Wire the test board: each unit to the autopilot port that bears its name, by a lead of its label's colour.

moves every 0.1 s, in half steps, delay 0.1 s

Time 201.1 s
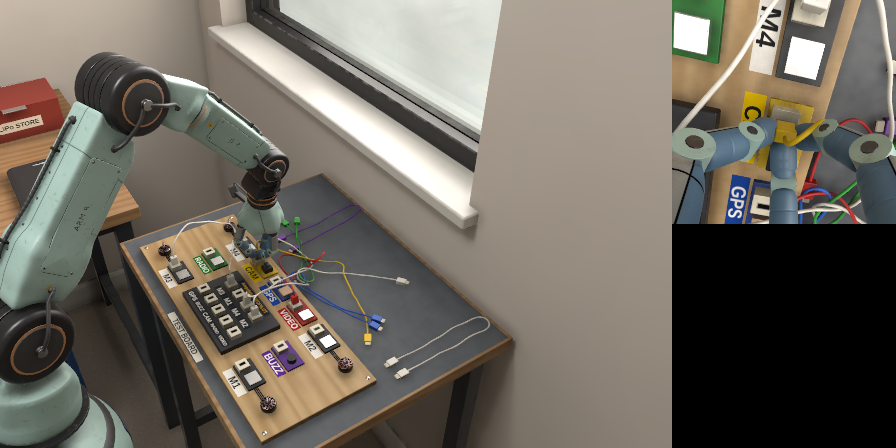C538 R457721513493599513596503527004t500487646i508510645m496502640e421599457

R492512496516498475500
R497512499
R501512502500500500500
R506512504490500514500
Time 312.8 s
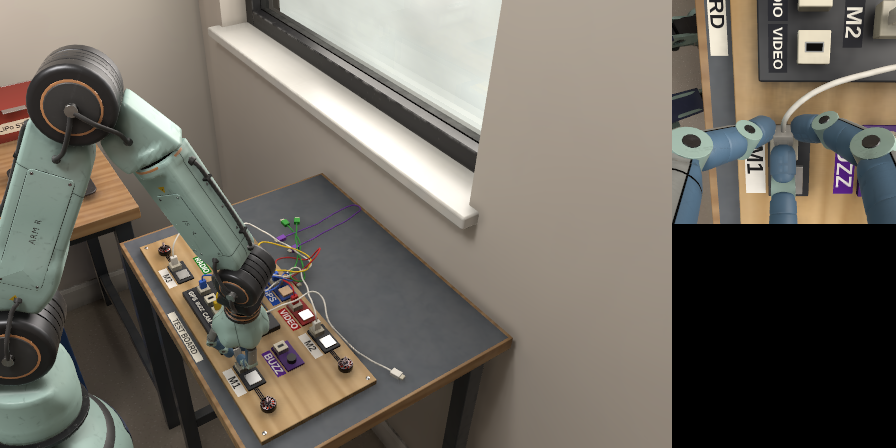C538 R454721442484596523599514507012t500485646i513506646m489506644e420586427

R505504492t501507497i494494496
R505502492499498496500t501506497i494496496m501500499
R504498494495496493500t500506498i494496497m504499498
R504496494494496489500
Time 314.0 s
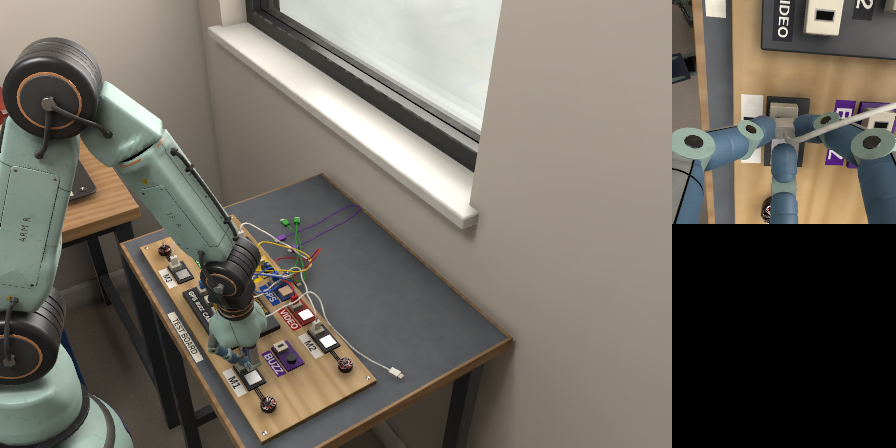C538 R457720439497599514599501513011t500486646i513508647m490506643e413583427

hold
Rt500505498i495495497m501500500
Rt500506497i493494496m503498499
R501502497500498500500t500507497i492494496
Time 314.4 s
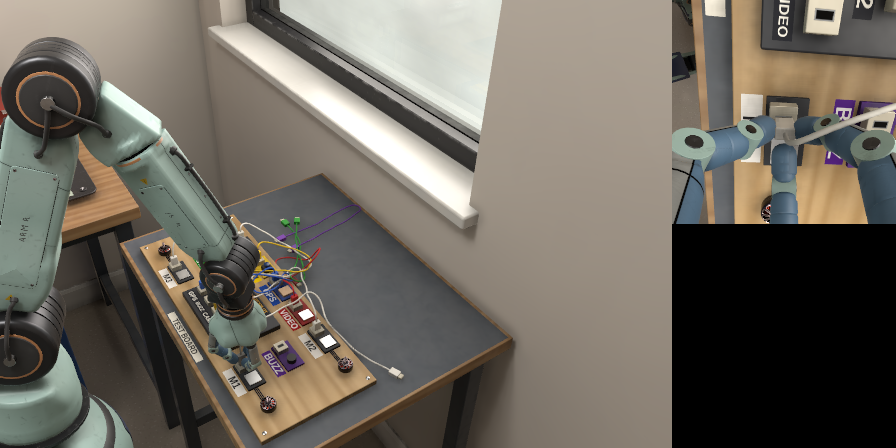C538 R457720439497599514599501513012t500486647i512509647m490506644e413583427

R502506499500494500500
R499508503502490499500
R496510501508490488500t500507497i491492495m503498499
R495510498511492479500t500509496i490490494m504498498
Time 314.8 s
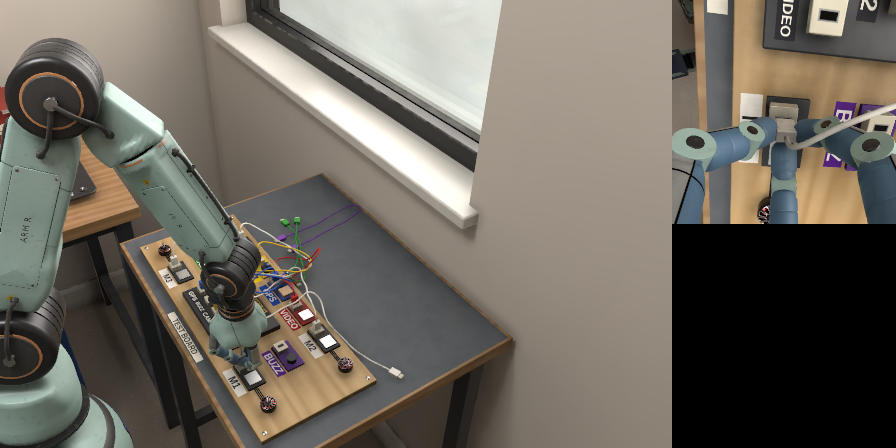C538 R457720439496599515598501517008t500487646i511510646m493504643e414584427

R494508496507494485500t500510496i488489493m506497497
R500506500t500511495i487488492m506496496
R504506505493496511500t500512494i486486490m508496495
R507508506485496523500t500513493i485486489m508495494
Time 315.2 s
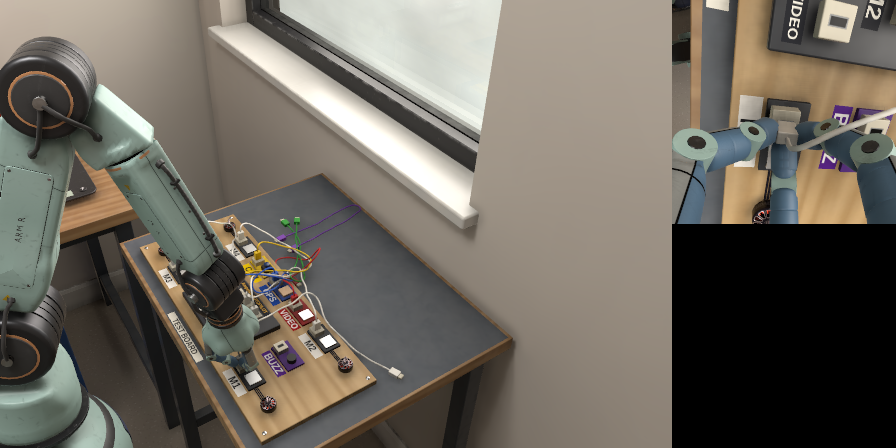C538 R456721438505598521597490521005t500488646i509511646m495503642e412583426

R508510505482496526500
R508510504482498526500i486486490m508496495
R504508500489498517500
R502508499497500503500
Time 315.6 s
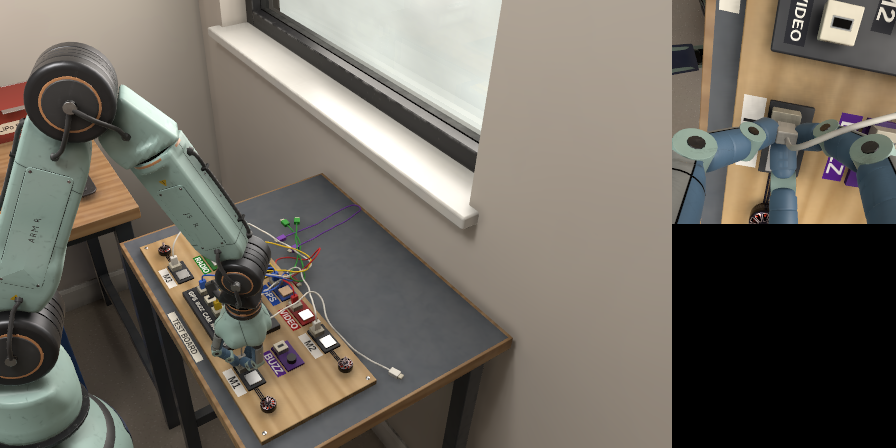C538 R457722439487599509597510524005t500488646i508511645m495502642e419586429

R497508499507500489500
R495508498513500478500
R497510497512500481500
R499510498507500489500
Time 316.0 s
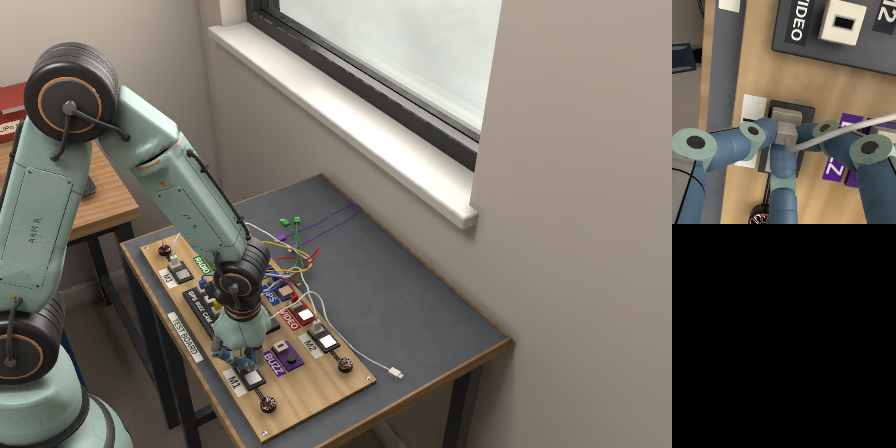C538 R456722439493599513597504525004t500488646i508511645m495502642e417585428

R501510502497500503500
R503510503489500517500
R503510501492500512500
R501510502497500499500
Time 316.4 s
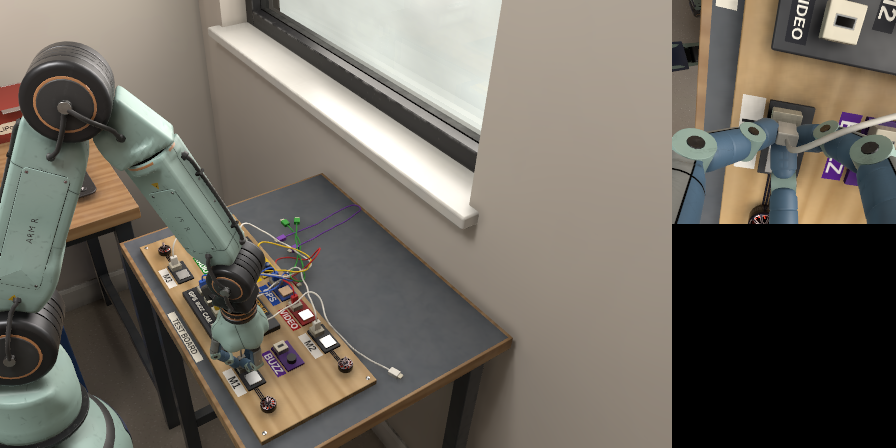C538 R457722439491599512597505525004t500488645i507511645m496502641e418586428

R498508501500500496500
hold
hold
R500506500t500513494i486488491
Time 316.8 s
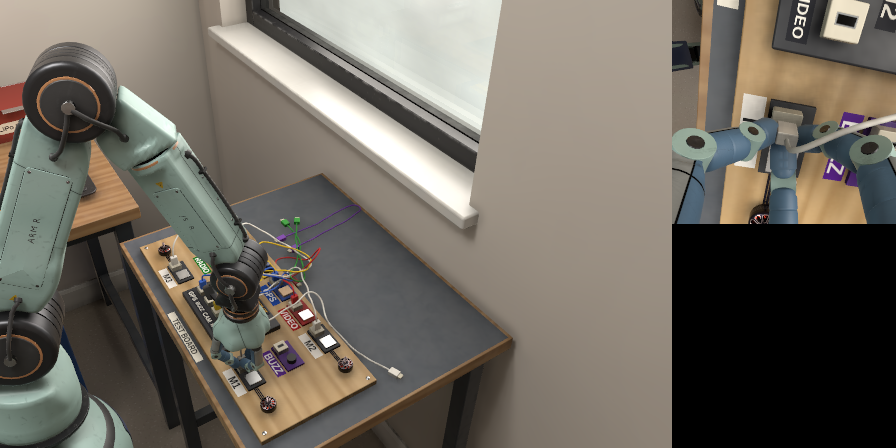C538 R457723439492599512597505525004t500488645i507511645m496502641e418586428

R500502500t500509496i491491494m502499499
Rt500500499i501494499m494504503
R500500500t500494500i508498501m489507505
R502496499t500494501i509498501m488507505
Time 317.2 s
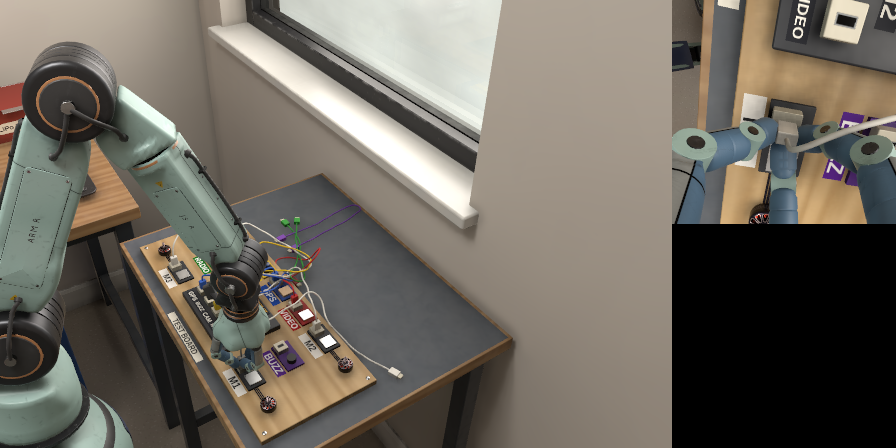C538 R457722439492599512597505525006t500487646i507511645m495503642e418585428

R502492495t500495501i508500501m492505503
R505482492t500498501i506498501
R508472488i504498501m499500501
R508464486i501499500
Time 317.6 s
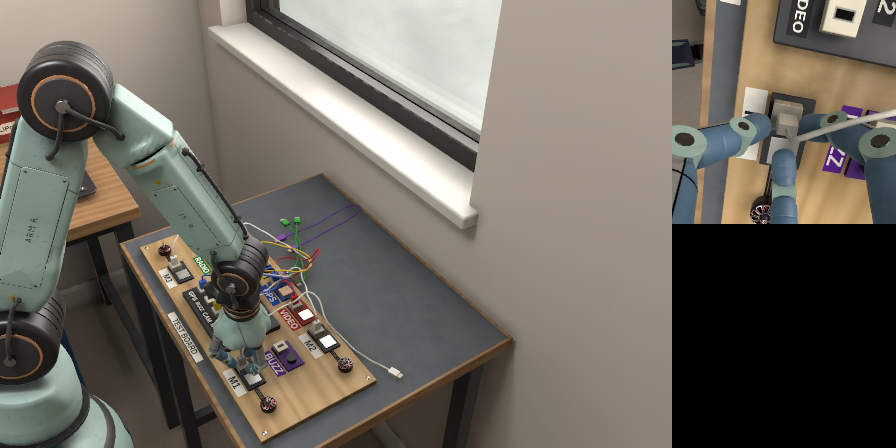C538 R457720438492599512597505525022t500481647i517510646m484509646e416585428

R508454488i498500500
R515442494
R530436499
R562446505495496498500
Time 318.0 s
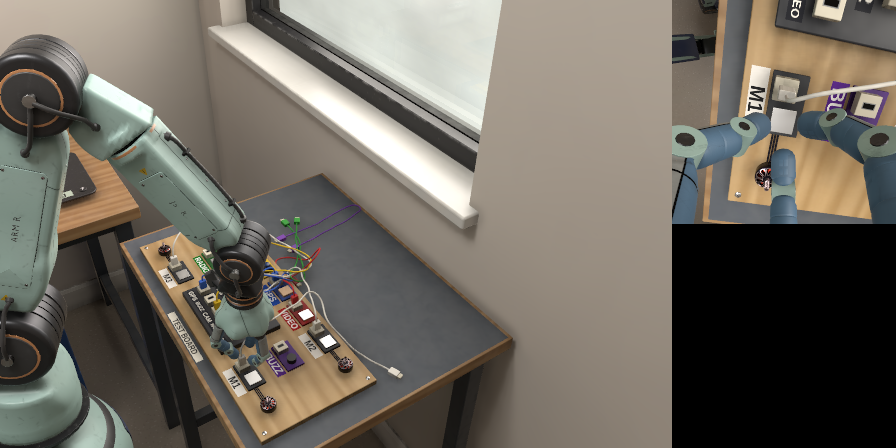C538 R460710435492599512597505525022t500481647i517509647m483509647e409582425

R595462507492494495500
R612482509492492495500
R614496508493492492500
R614506506493492492500
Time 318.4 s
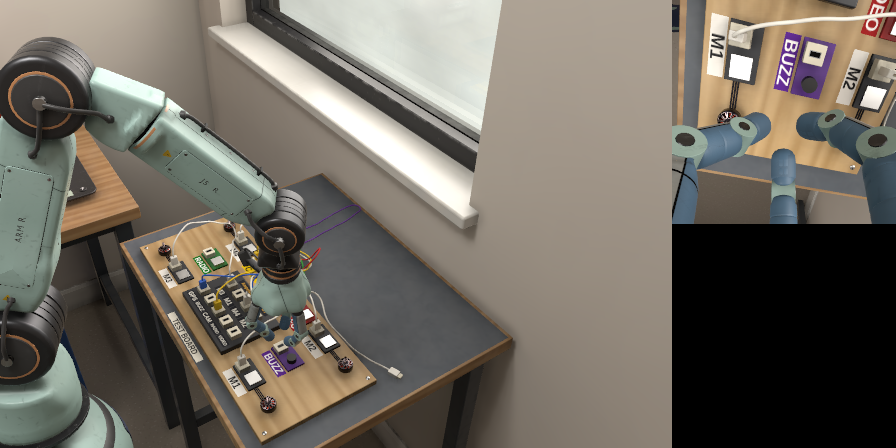C538 R478701437494600507596503529022t500481647i516509647m484509647e415584426

R614510506493492492500
R614520508493494492500
R612530509492494490500
R605546507494492489500
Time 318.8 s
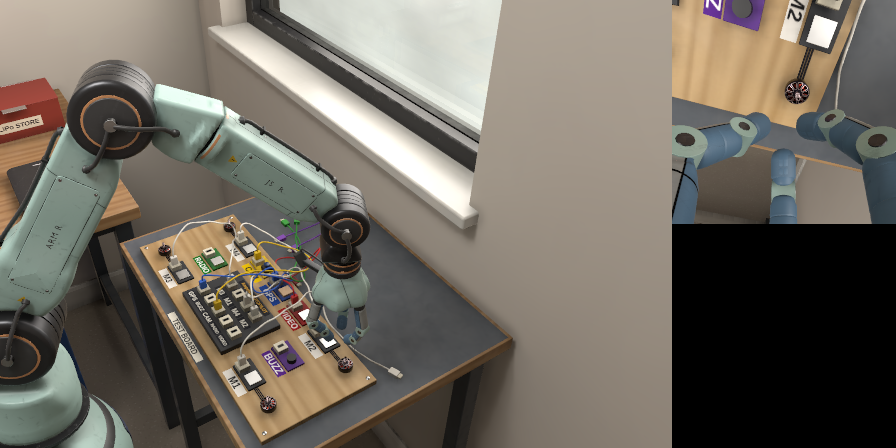C538 R503703438499600501594501534022t500481647i516509647m484509647e432593429

R592562506495492491500
R565574503495494491500
R541576502495496493500
R518558502
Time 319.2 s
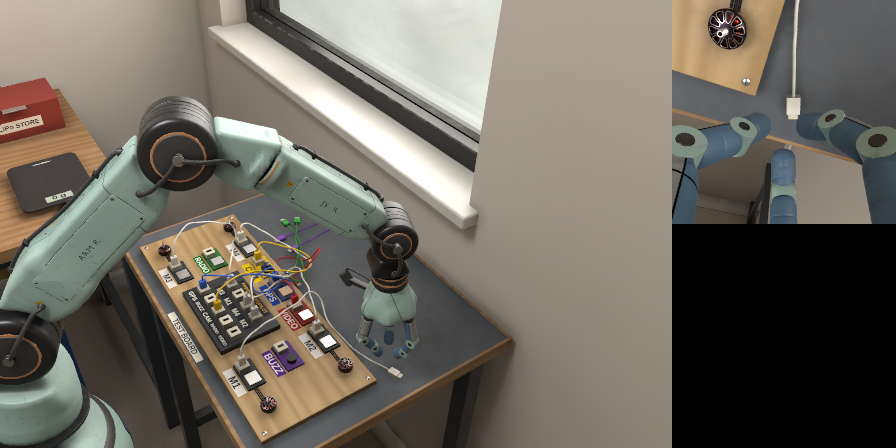C538 R523716439504600496592497539022t500481647i516509647m484509647e448606432

R505538502
R500520500
hold
hold
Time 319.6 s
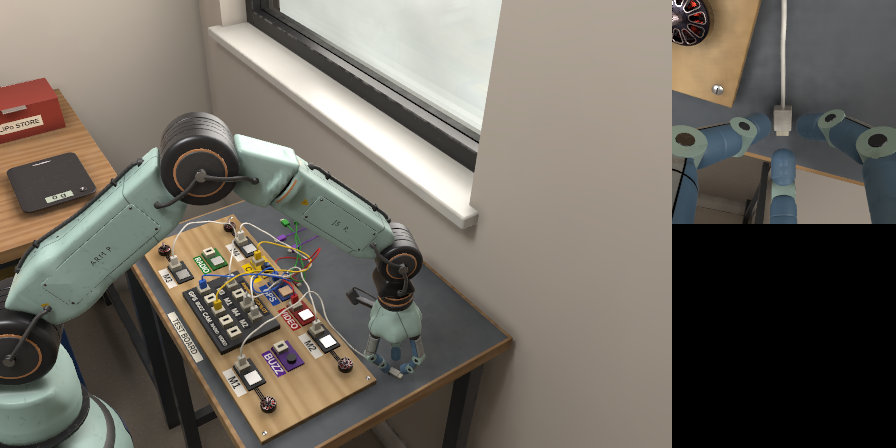C538 R526725440506600495592497539022t500481647i516509647m484509647e452612433

hold
R494506502
R488514502500502500500
R491518504
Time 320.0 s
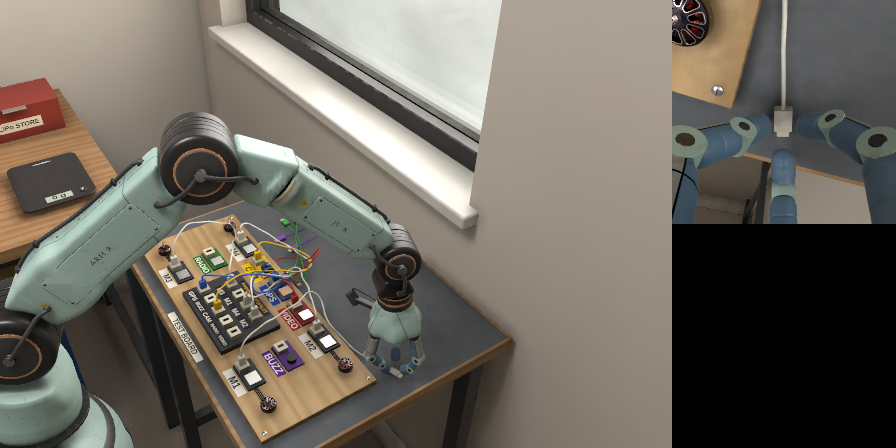C538 R525725440506600495592496539022t500481647i516509647m484509647e452612433

R496516501
R501510497
R505504496
R505504496
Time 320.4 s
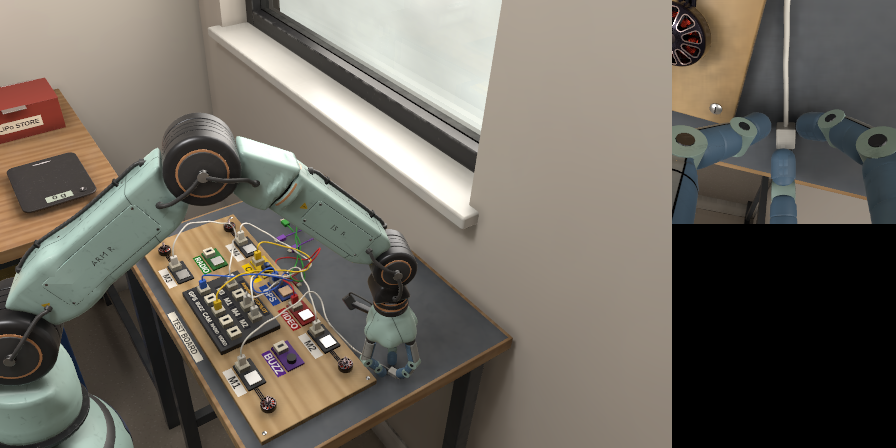C538 R524728440506600495592496539021t500481647i516509647m484509647e453612433

R503504497m500501500
R500506500
R497506503
hold
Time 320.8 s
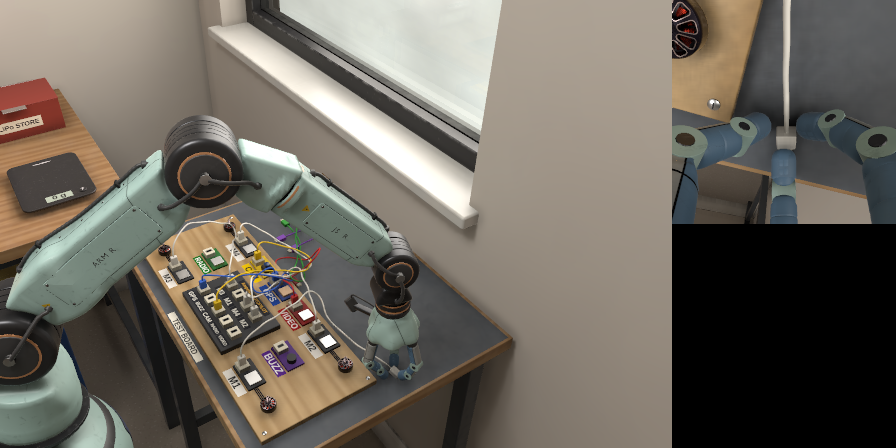C538 R525729439506600495592496539021t500481647i516509647m484509646e453613433

hold
hold
R502504499t500505500i495498500m500501500
R503504497
R503504497t500506500i495497500
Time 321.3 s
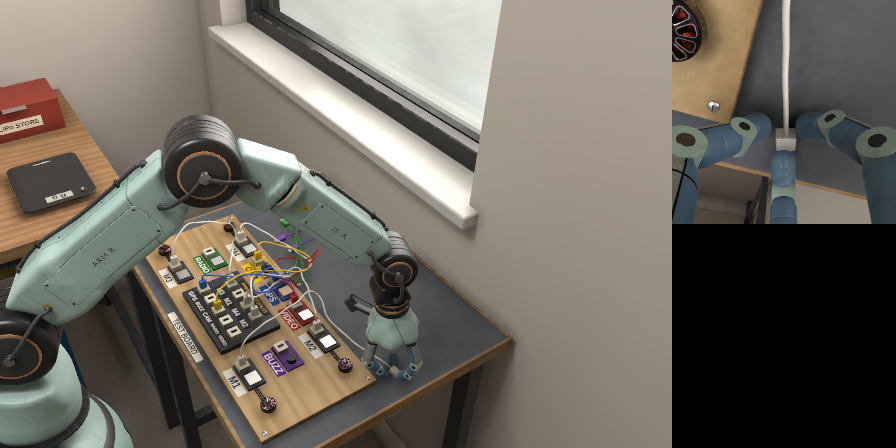C538 R525729440506600495592496539021t500482647i515509647m483509646e453613433

Rt500501499i498499499m501499500
R502494499t500505497i493496496m507496497
R502484499t500509495i488493493m512493494
R500474500t500511494i486491491m513492493
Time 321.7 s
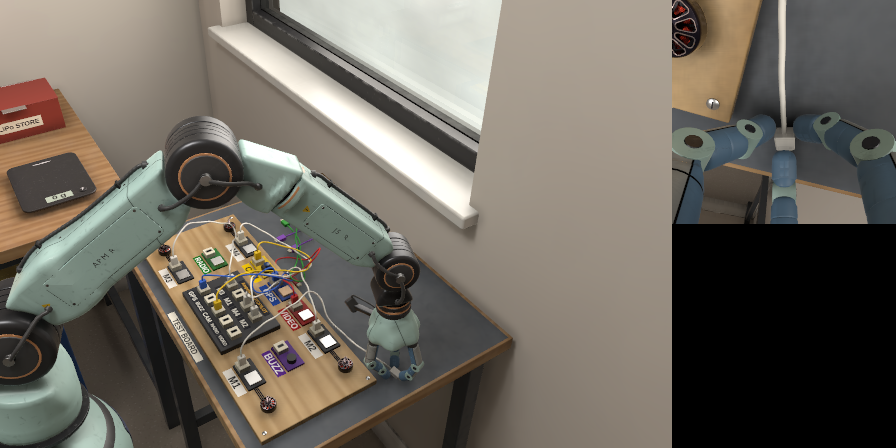C538 R525729439506600495592496539017t500485647i513508647m484509646e454613433

R500470500i487491492m508495496
R500474500t500510495i488490493
R500484500
R500492500
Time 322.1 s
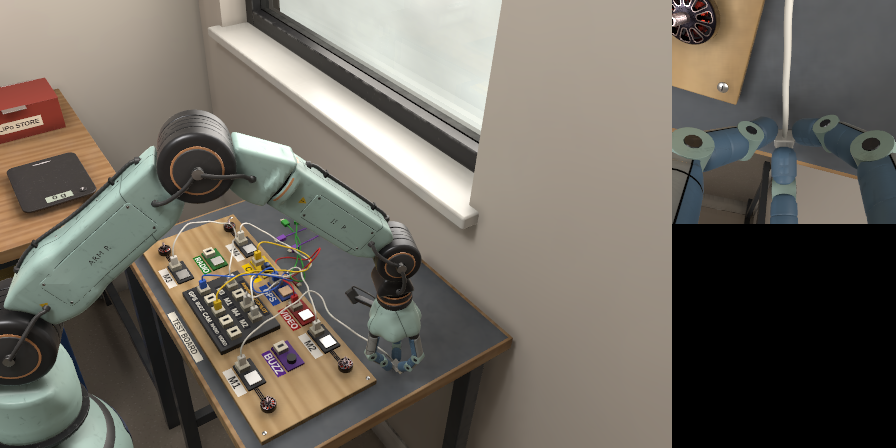C538 R525723439506600495592496539012t500486646i511509646m487507645e451610432

hold
hold
Ri489489492
R501498502
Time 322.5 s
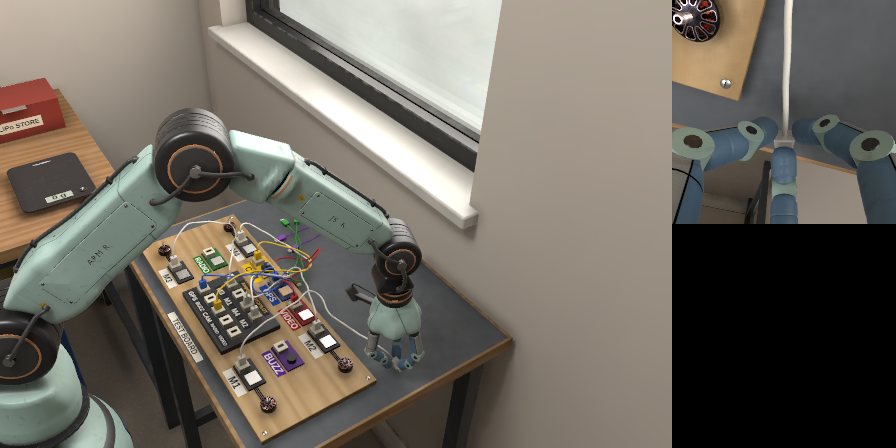C538 R525722439506600495592496539012t500486646i511508646m487507645e451610432

R498486507
R496468517500498500500i490488493
R490448530500492500500
R481436541503482501500
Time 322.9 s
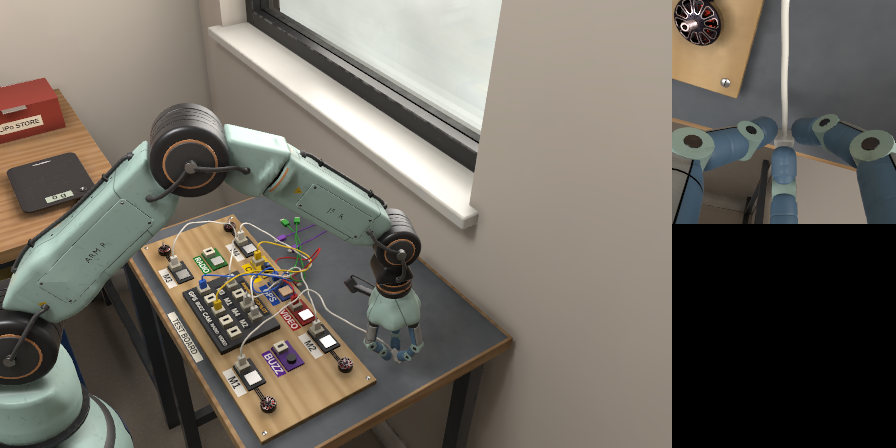C538 R525717442506600495592496540012t500486646i512508646m487507645e449608433

R476436545503466503500
R472448545502452506500
R470456545502446506500
R466462547503444507500
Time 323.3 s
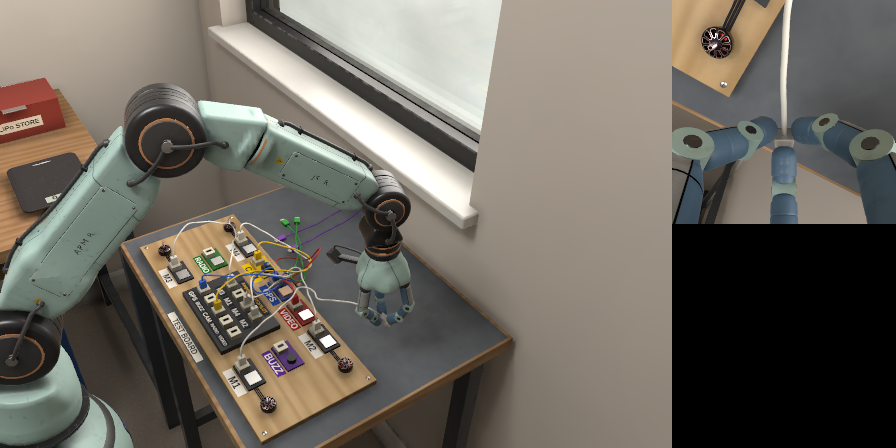C538 R519704452505600498577497564012t500486646i512508646m488507645e442602435

R462464546501444508500i490487492
R457470546500444506500
R454474547501444504500
R451478546501444502500
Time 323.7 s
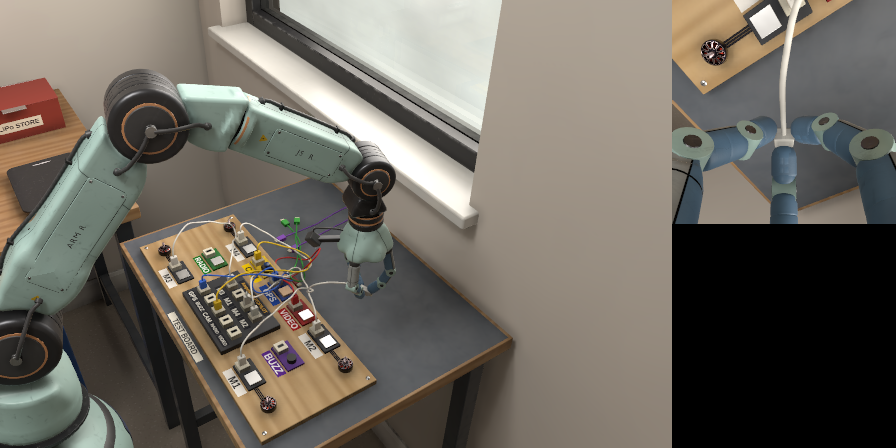C538 R510697462501600500543500590012t500486646i512507646m488507645e436598437

R449482545500444500500
R448484543500446500500
R445486542500444500500
R442490539500444500500m506496497
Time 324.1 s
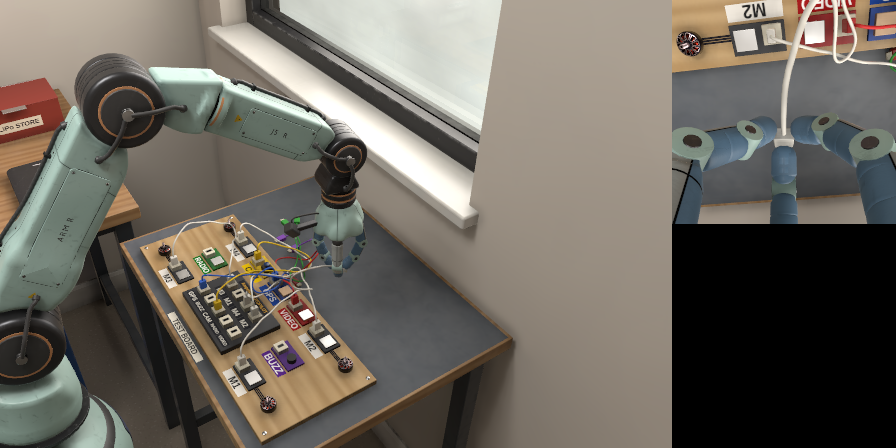C538 R498693472501600500501500600012t500486646i512507646m488507645e428593439

R439492536501444502500
R438494534499444503500
R437498532500446500500
R436500528500446500500
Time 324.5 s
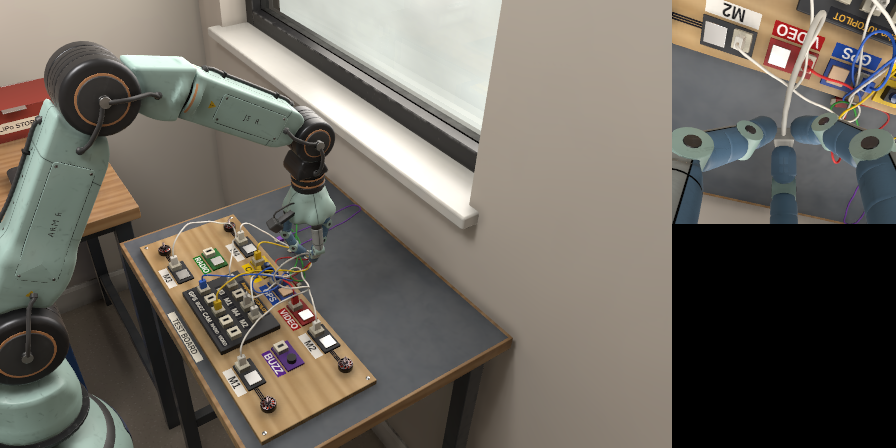C538 R485691480501600500459500591012t500486646i512507646m488507645e420589439

R434502525501444502500
R434508523499444503500
R435512520496444501500
R434516516492444501500i490487492m505497497
